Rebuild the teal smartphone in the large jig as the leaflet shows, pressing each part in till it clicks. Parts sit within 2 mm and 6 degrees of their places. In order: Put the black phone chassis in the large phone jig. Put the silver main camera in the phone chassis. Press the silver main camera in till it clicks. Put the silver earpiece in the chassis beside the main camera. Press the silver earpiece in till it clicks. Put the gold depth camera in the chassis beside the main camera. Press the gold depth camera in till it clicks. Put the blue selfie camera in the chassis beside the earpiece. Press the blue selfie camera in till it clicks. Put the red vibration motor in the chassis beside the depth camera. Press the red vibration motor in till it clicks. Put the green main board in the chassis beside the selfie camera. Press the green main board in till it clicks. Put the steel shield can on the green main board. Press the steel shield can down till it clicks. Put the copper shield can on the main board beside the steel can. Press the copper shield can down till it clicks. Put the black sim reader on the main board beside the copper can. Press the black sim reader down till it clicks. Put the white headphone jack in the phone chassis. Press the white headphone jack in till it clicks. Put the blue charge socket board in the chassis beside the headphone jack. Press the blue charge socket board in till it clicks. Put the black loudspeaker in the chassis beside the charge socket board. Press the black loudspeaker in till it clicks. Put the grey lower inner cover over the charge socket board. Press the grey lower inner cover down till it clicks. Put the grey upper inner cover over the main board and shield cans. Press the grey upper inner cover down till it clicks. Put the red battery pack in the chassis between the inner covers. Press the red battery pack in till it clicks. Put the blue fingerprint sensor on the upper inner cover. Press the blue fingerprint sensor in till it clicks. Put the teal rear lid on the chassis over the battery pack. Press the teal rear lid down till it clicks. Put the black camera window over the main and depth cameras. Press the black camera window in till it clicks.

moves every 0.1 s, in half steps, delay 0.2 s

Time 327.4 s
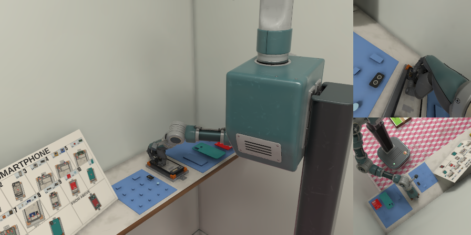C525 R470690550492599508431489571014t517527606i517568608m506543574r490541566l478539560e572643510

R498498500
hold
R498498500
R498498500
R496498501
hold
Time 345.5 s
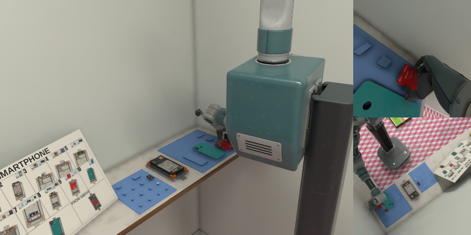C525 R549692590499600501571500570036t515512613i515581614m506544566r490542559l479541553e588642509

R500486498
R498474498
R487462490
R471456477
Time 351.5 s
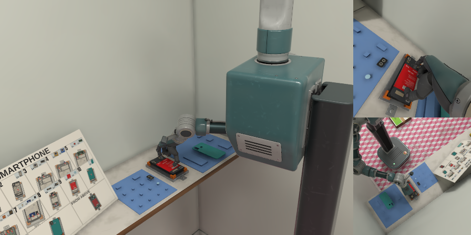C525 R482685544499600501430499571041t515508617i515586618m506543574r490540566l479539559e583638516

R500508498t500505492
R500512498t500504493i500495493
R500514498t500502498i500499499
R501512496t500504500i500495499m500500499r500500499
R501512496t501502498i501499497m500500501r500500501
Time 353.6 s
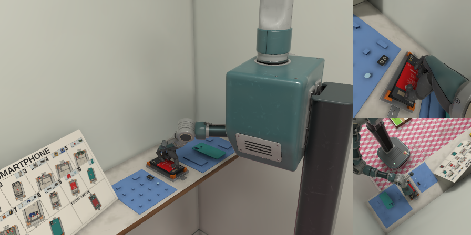C525 R482689544499600500430499572032t517514607i516580608m506544574r490540566l479539560e583639515

hold
R500496498t500505499i501495499
R500488498t501511499i501490500
R494486485500496500500t501512499i501488500
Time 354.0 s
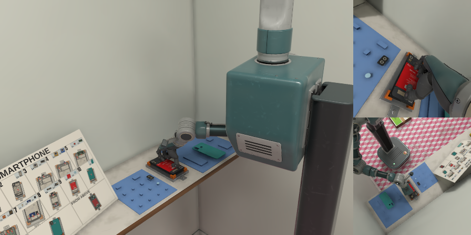C525 R482689544499600500430499572029t516517607i516577608m506544574r490540566l479539560e583639515

R484490459500488500500t501509500i501488500
R473498429500480500500t501505500i501495500
R465500405500474500500t500503500i500496500e482510489
R463504401500470500500t500502500i500499500
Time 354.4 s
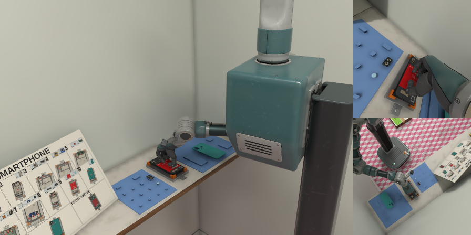C525 R480687537499600500425499566010t517529607i518563608m506544574r490540566l479539560e582640514

R468514412500468500500t500498499i501494498m500500499r500500499l500500499
R478524436500472500500t500499500i500499500m499500500r499500500l500499500
R488528462500476500500t500500499i500499500m499500500
R495522483500484500500t501508498i501495498m500500498r500500498l500500499
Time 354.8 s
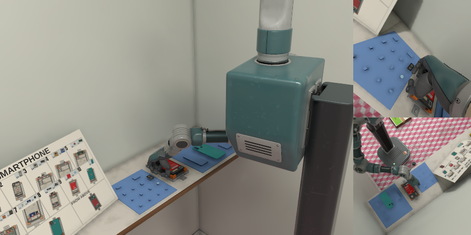C525 R473690520499600501413499550007t518529606i518560607m506543574r490540566l479539559e578642512

Rt500502500i500501500m501500500r501500500l501500500
R500502498t500502499i500498499
Rt499498501i499503501r500500501l500500501
Rt500499501
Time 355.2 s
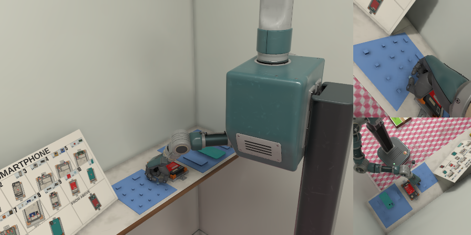C525 R472693518499600500410499543003t518533605i518559607m507543574r491540566l479539559e578642512

hold
Ri500501501
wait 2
R500506498
R501512496
R501512496
R501508496
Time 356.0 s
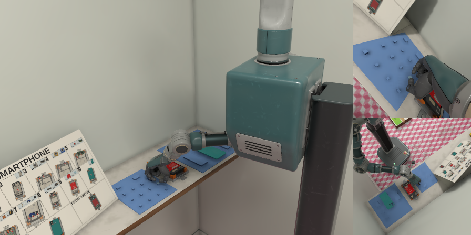C525 R472694518499600500410499544005t518532606i518561608m507543574r490540566l478539560e578642511

hold
hold
hold
Rt500503500i500497500
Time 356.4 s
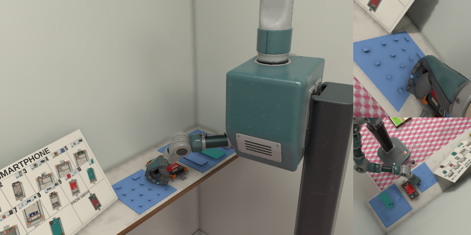C525 R472695518499600500410499544005t518532606i518561608m507543574r490540566l478539560e578642511

Rt500505500i500495500
Ri501495500
Ri501495500
Rt500498499i500499499
Rt500500498i500497498m499500499r500500499l501500498
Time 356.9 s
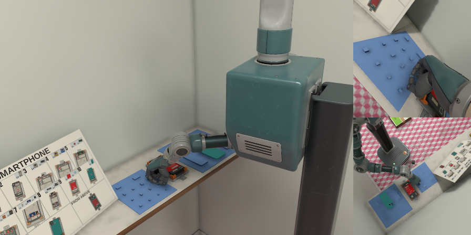C525 R472695518499600500410499544000t518536607i519557609m507543574r490540566l478539560e578642511

Rt500502498m500500497r500500497
R500500498i501496498l501500497
Ri500497499m500500497r500500497
Rt500502500m500500497r500500497l500500497
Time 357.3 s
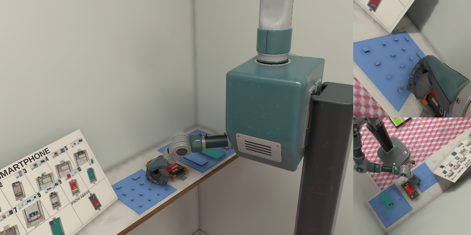C525 R472695518499600500410499544000t517535606i519556608m507543572r490540564l479539558e578642511

Rm500500497r500501498l500501498
hold
R500496498
R500488498
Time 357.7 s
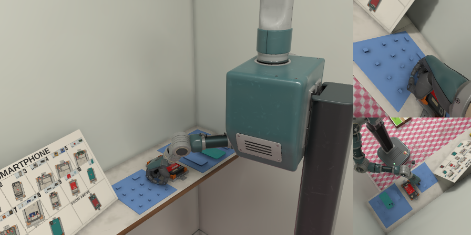C525 R472695518499600500410499544000t517535606i519556608m507544568r490541561l479540555e578642511

R501472504500502502500
R501456516500508502500
R501456543500514500500
R500468575500520500500
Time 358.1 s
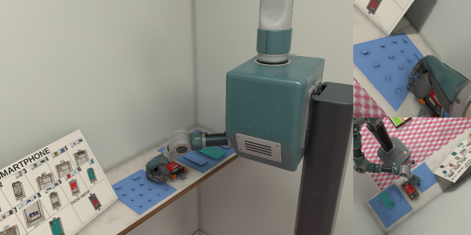C525 R472690520499600500411499546000t517535607i519556608m507543568r490541561l479540555e578641512

R500484599500522500500
R501494608500524500500
R502500602500524500500e484482526
R502504587502524500500
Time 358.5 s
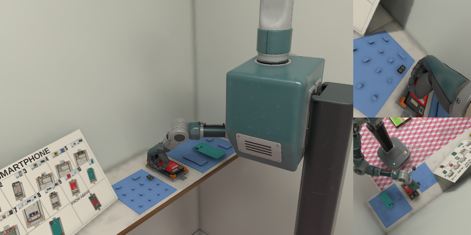C525 R472686538499600500419499558000t517535607i519556608m507543568r490541561l479540555e576638517

R501506567502522500500
R500512540502518500500
R501512520500512500500
hold
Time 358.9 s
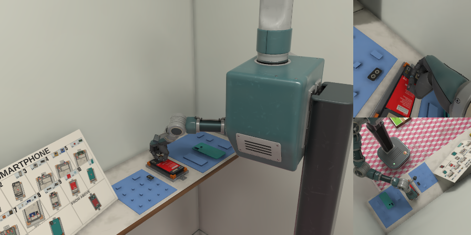C525 R473688552499600500428499570000t517535607i519556608m507543568r490541561l479540555e573637519

R502500500502502500500
hold
hold
hold
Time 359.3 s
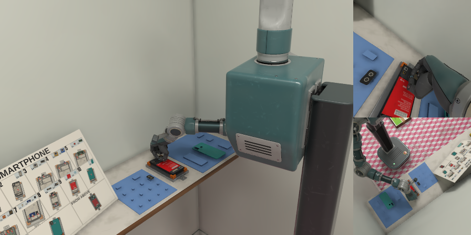C525 R473689554499600501430499571000t517535607i519556608m507543568r490541561l479540555e573637518

R498500498
R498502498
R498504498
hold
hold
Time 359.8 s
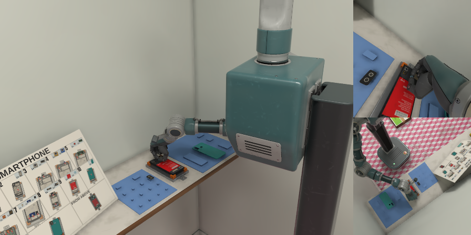C525 R473689554499600501430499571000t517535607i519556608m507543568r490541561l479540555e572637518

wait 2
Rt500501499i500499499
Rt500499500i500499500
Ri500501500
Rt500498500i500502500
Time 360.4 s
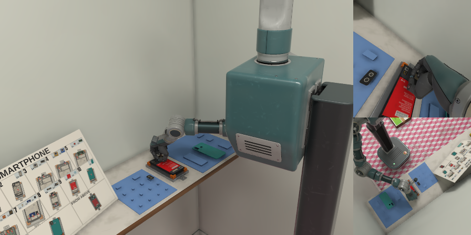C525 R472690554499600501430499571000t517535606i519556608m507543568r490541561l479540555e572637518

Rt500497500i500503500
Rt500499500i499505500m500500502r500500502l500500502
Rm500500504r500499503
Rm500500505r500499504l500500503
